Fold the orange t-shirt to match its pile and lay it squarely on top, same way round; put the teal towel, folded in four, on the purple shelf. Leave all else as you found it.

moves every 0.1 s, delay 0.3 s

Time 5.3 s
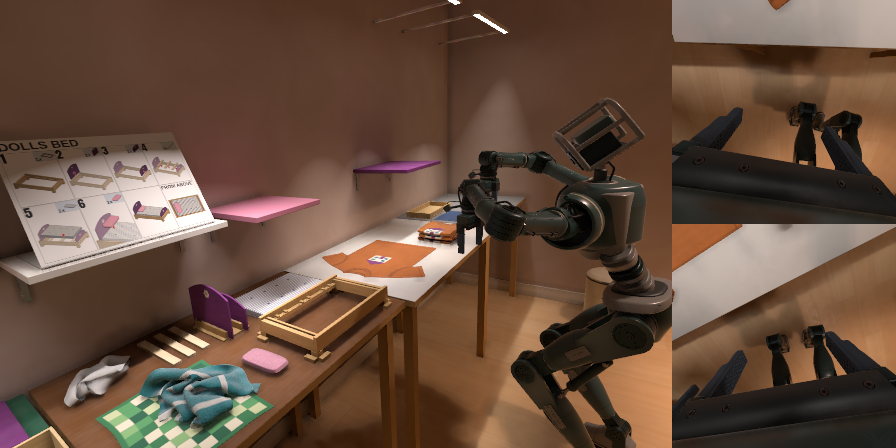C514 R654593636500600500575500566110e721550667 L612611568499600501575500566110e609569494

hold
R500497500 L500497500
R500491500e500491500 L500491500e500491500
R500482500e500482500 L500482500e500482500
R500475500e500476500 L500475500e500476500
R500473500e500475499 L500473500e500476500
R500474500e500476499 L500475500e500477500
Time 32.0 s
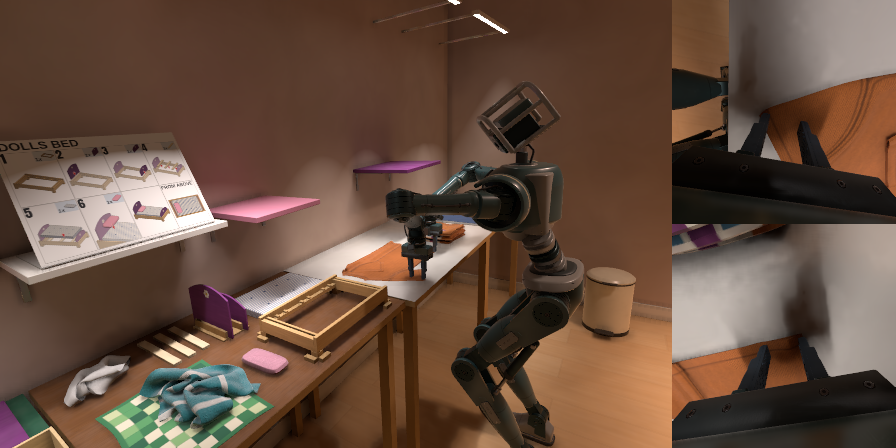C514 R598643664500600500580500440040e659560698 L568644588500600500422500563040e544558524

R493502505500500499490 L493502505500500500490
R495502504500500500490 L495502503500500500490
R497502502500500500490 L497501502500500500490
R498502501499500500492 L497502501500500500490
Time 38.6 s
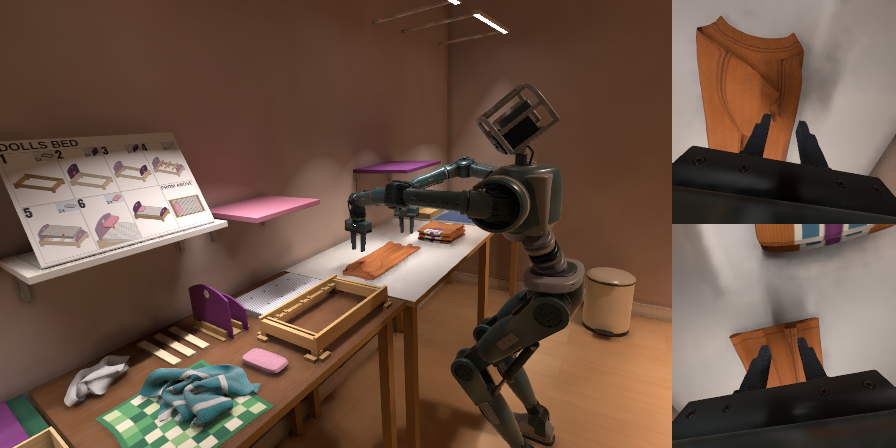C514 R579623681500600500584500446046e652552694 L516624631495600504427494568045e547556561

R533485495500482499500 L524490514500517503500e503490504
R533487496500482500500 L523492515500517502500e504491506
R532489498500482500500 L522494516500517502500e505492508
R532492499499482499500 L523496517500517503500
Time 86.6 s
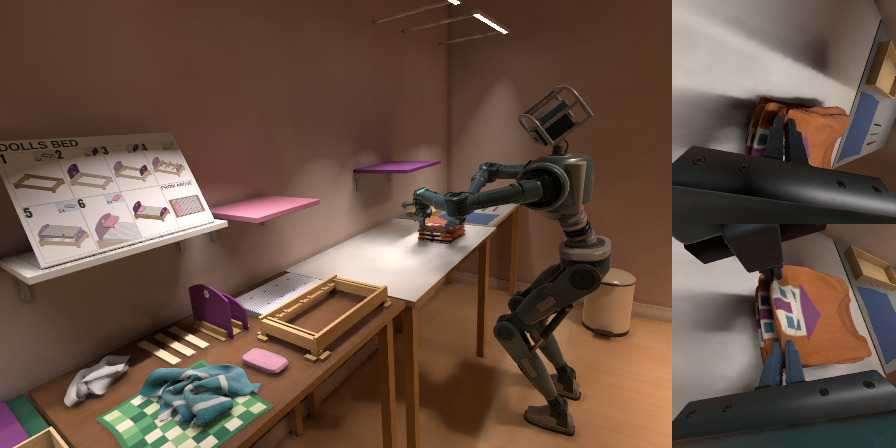C514 R624624687478567571551446567013e680563703 L600624706513582556551446567009e611578602

R496498494494500505500 L497498494494500504500
R497496494494500505500 L497495495494500504500
R497492493494500505500 L497493493493500505500
R497487491493500505500 L497487491492500506500
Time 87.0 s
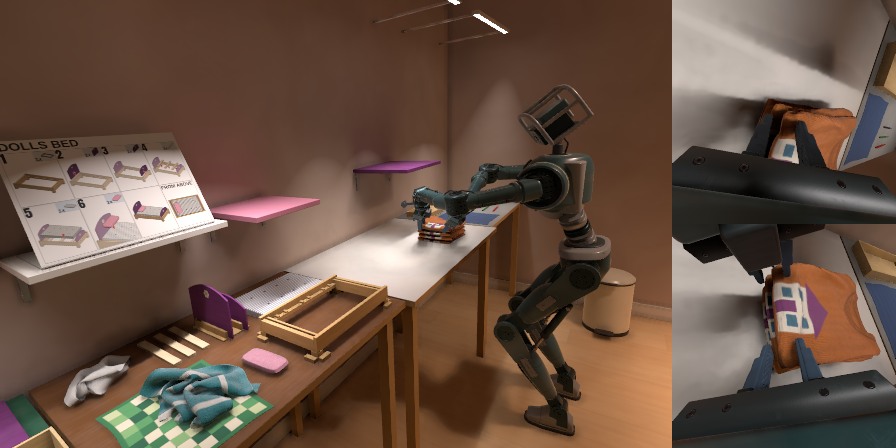C514 R622623684475570566553453570032e681564704 L598623704509585551553452570033e611576602

R498480490491500506500 L499479490491500506500
R499473490490500507500 L499472490491500507500e498475504
R502465492490500507500 L503465491490500507500
R505463493491500506500 L506463493491500507500
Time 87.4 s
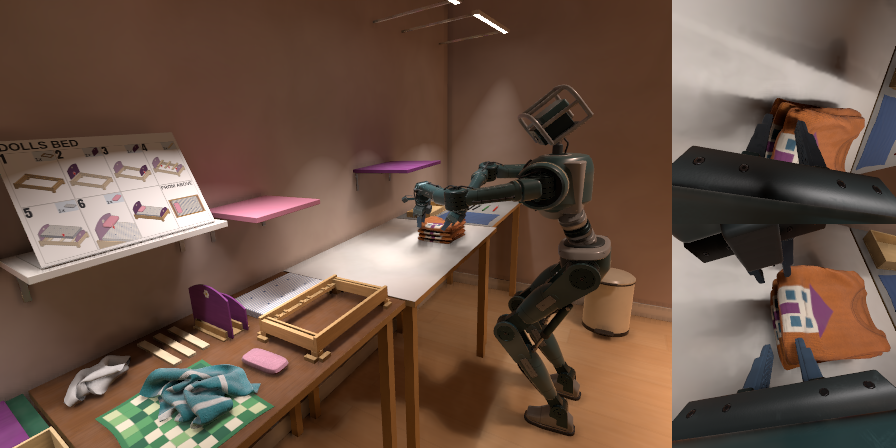C514 R621618680469575559556465575032e681561707 L597618700501591542557465575033e610571604

R505475496495500504500 L505475497494500504500
R502491499 L501491499
R500500500500501500500
hold
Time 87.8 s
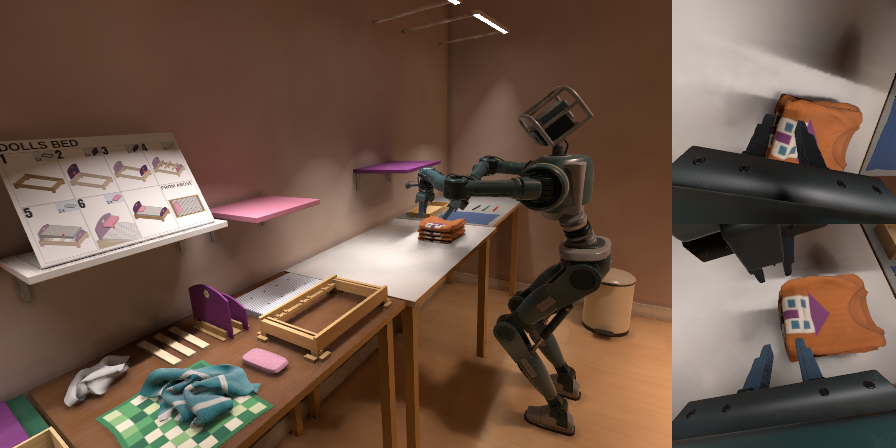C514 R622605678462578550559479578032e684555713 L599605698493595531559479578033e610561606

hold
hold
hold
R499501500
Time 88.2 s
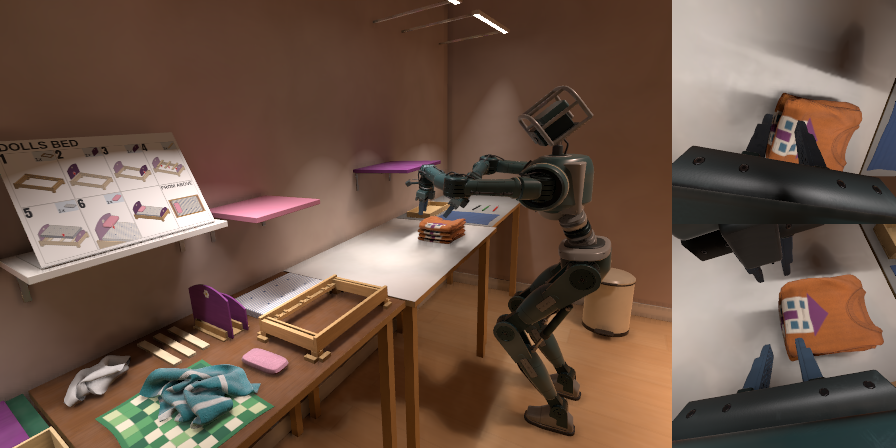C514 R622605678462578550559479578032e684555713 L598605698493595530559479578033e610561606

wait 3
R505498508497500498528 L502498495499500500528
R512496517494500496500 L503495490497500500500
R520492528491501494500 L505491484495501499500
R525490534489502492500 L506489480493501498500
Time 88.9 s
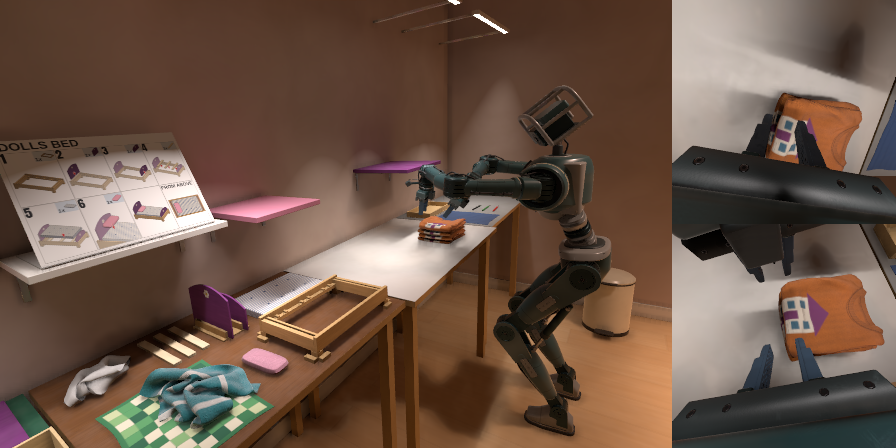C514 R623605678463579549559480578038e684555714 L599605697493595530559480578039e610561606

R527489537488502491500 L506488477493501498500
R528489537487502490500 L506488478493500498500
R528488538487502490500 L506488477493500498500
R528488538488502490500e533495537 L507488477492501498500
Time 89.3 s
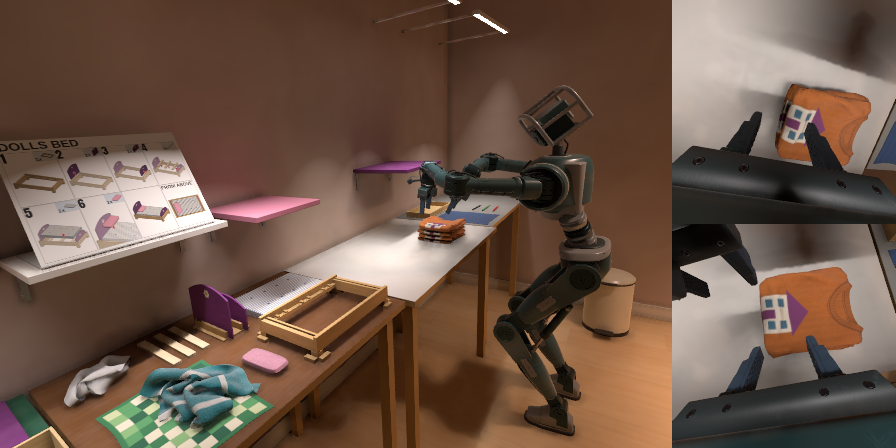C514 R632601691472589537559486580060e693554732 L601600689495597522560485579061e610558603

R527488537488502491500e534494533 L506488477492501499500
R527487537488502491500e535496530 L506488477492501499500
R528488537488502490500 L506489477493501498500
R527488536488501490500e532500522 L506488478493500498500
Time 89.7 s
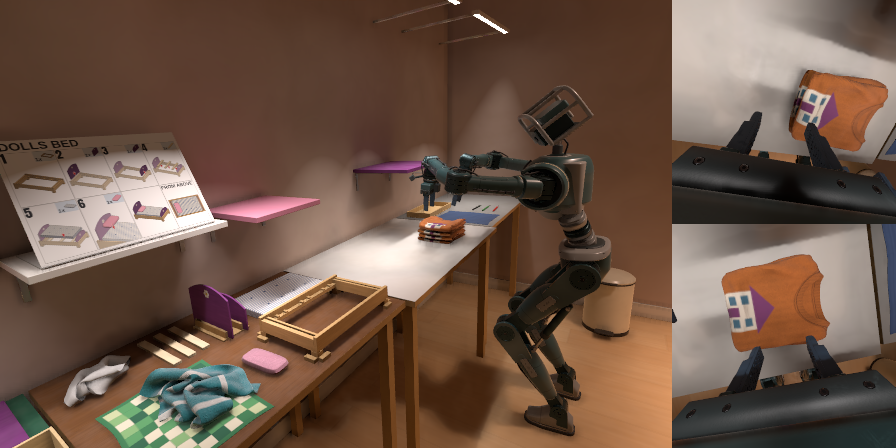C514 R644596707485597520559493580060e707553747 L603595679497599512560492580061e611554599

R522490530490501492500e528494516 L505490481494500498500
R516492522493501495500e520493510 L504493487495500499500
R508496511496501497500e511496505 L501497493
R503499504e502499501 L500499498
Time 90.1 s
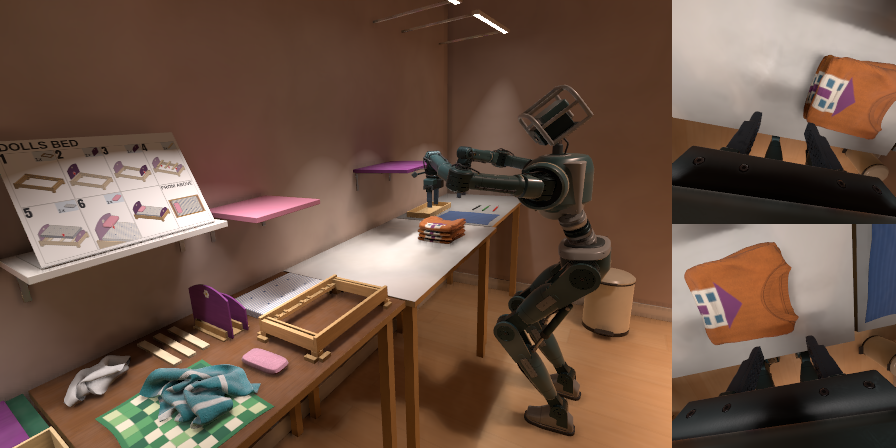C514 R655591721497600503560499580060e720552757 L606591671499600502560498580061e611552596

hold
hold
hold
B500501500
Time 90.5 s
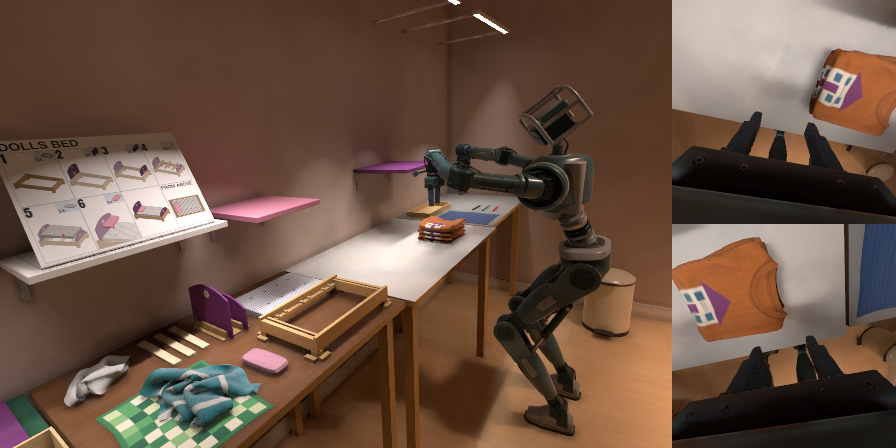C514 R658590724500600500561500580060e723551758 L606590669500600500560500580061e611551595

B500502500
B500503500
B500504500
B500505500
B500506500
B500507500
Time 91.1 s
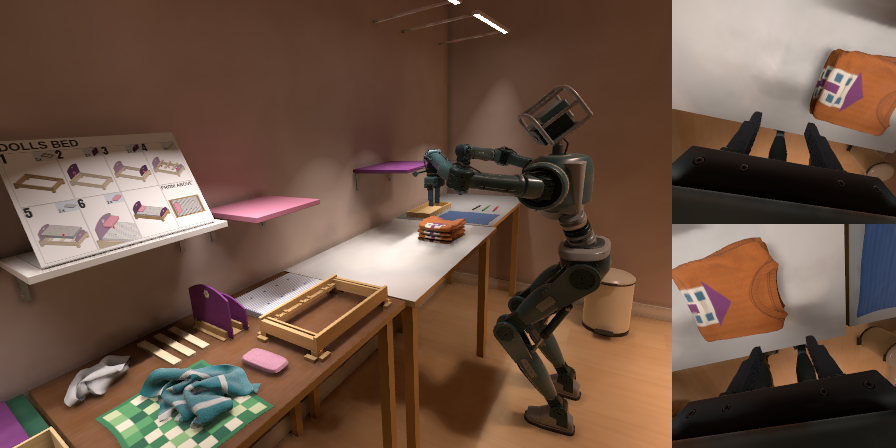C514 R657590724500600500561500580060e722551757 L606590668500600500560500580061e611551595

B500509500
B500510500
B500511500
B500512501
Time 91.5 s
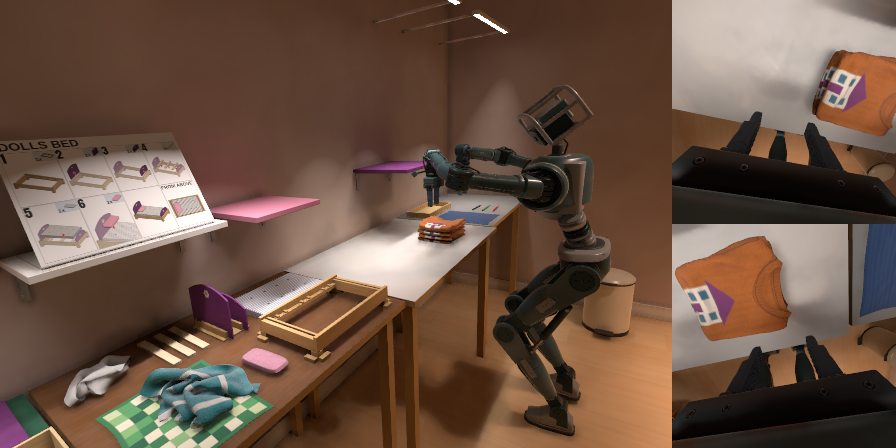C514 R655590721500600500561500580060e720551755 L604590666500600500560500580061e609551592

B500513501
B500514500
B500515500
B500517500
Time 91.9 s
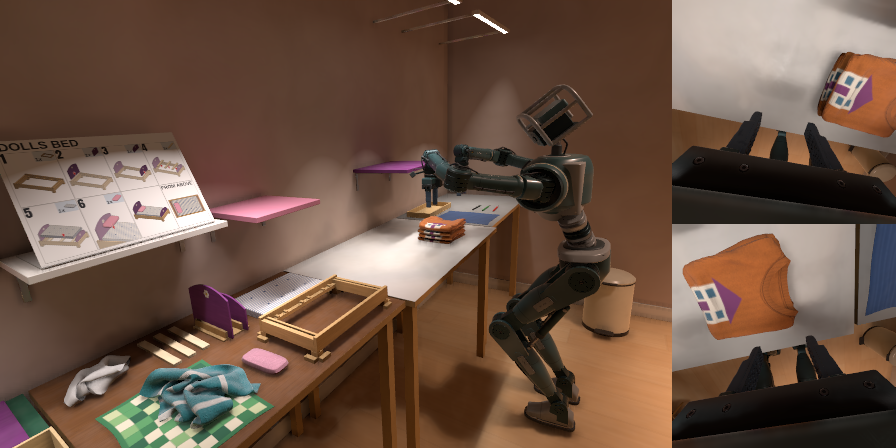C514 R653590718500600500561500580060e718551752 L601590663500600500560500580061e607551589

B500518500
B500519500
B500520500
B500521500
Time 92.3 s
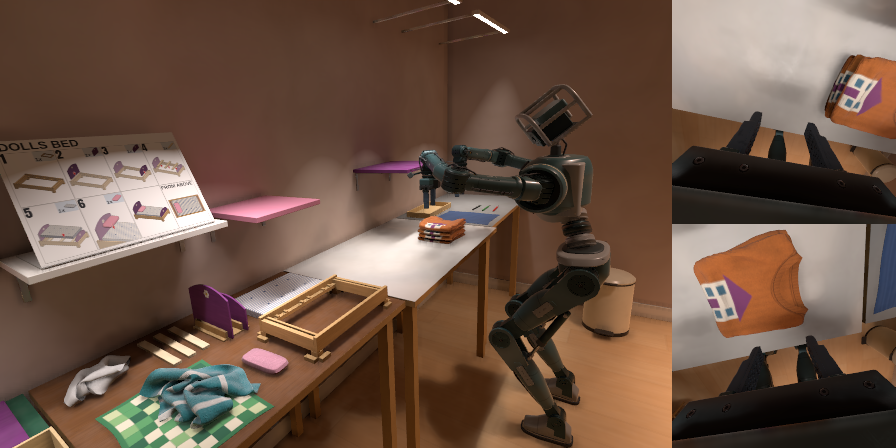C514 R648590712500600500560500580060e713551745 L597590657500600500560500580061e602551583

B500522500
B500522501
B500523501
B500525500
